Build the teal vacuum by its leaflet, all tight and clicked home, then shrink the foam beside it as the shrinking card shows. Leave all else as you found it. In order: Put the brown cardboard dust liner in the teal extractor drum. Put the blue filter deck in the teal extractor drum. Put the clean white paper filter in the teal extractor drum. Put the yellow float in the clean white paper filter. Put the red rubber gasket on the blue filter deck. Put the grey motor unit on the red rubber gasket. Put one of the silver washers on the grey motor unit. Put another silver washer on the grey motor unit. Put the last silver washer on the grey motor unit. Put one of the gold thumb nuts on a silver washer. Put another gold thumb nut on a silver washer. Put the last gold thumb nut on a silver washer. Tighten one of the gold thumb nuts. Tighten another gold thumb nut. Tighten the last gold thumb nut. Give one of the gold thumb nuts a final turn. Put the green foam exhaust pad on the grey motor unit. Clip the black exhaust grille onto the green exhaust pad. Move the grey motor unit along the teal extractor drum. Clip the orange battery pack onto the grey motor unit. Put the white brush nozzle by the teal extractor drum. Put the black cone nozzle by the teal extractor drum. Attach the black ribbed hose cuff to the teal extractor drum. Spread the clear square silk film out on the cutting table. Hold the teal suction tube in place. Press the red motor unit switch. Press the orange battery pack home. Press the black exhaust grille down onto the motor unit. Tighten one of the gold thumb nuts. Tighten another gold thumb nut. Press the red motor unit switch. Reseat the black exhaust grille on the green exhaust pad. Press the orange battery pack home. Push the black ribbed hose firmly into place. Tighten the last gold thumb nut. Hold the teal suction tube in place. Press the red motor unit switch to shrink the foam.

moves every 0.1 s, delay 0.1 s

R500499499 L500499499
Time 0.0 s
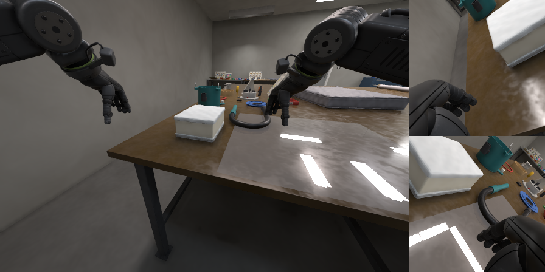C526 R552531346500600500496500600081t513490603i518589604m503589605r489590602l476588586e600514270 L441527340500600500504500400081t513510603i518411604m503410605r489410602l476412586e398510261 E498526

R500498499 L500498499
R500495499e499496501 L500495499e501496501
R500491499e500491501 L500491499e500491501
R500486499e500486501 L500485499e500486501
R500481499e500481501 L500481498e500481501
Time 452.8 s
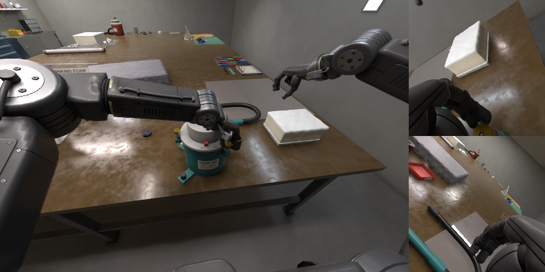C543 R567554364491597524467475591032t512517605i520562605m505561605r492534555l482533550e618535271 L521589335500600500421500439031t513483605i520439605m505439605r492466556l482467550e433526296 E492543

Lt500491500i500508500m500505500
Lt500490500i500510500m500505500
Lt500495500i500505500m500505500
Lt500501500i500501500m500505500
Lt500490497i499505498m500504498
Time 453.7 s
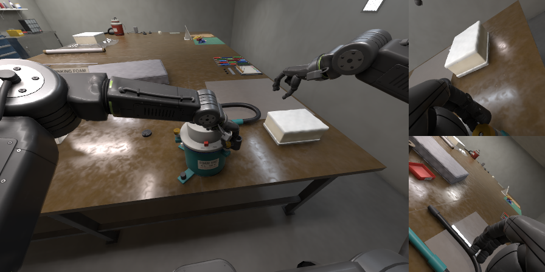C543 R567554364491597524467475591032t512517605i520562605m505561605r492534555l482533550e618535271 L521589335500600500421500439017t513476605i520448605m506445605r492466553l482467548e433526296 E492543

L499499499501502500500t503474490r500500498
L499499499501512500500t502476491i498511496m499510495r500500498l500500498
L499499499500523500500i498510496r500500498l500500498
L499499499500532500500t502476491m499510496r500500498
L499499499500536500500t502475490i498511496m500510496r500500498l500500498
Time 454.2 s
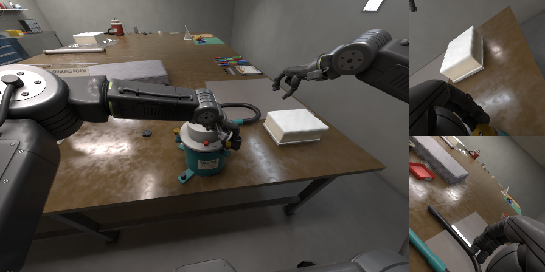C543 R567554364491597524467475591032t512517605i520562605m505561605r492534555l482533550e618535271 L521589335500600500414500448017t514476605i520448605m505446605r492466551l482467546e432529297 E492543

L499499499500537500500t500472488i498513495m500511495r500500498
L500499499500537499500r500499498l500499499e509532508
L500499498500537499500t495473489l500499499
L500499498500535499500
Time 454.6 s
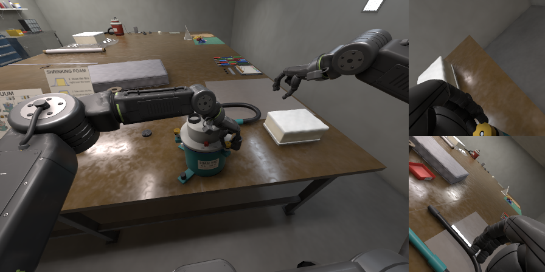C543 R567554364491597524467475591032t512517605i520562605m505561605r492534555l482533550e618535271 L521589335499600500401499488015t519475604i520447605m505447604r492466549l482467544e432541300 E492543

L500499498500525500500
L499499498500514500500t492474489m500509496r499499499l500499499
Lt490475489
Lt489476490m500508497
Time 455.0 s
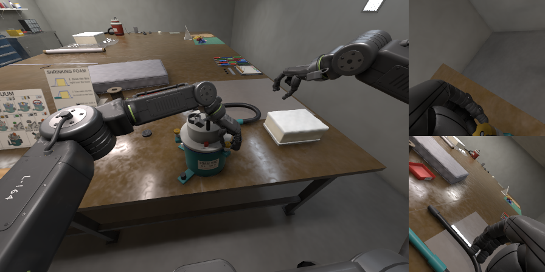C543 R567554364491597524467475591032t512517605i520562605m505561605r492534555l482533550e619535271 L521589335500600500402500520015t521475604i520447605m505448604r492465548l482466543e436547301 E492543

hold
Lt488476490i498513496r500499499
Lt495488496i499506498m501504498
Lt501500500i499500500m500501500r500501500
Lt501501500i500499500m500499500r500501501
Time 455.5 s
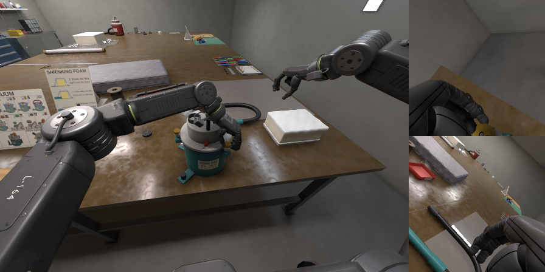C543 R567554364491597524467475591032t512517605i520562605m505561605r492534555l482533550e619535271 L521589335500600500402500521015t519475604i521447605m504447605r491464547l482465543e437548302 E492543

Lt500502500i500498500m500499500
Lt499502500i500498500m500498500
Lt499502500i500497500m500497500
Lt496506500i500495500m500493500r500500502l500501503
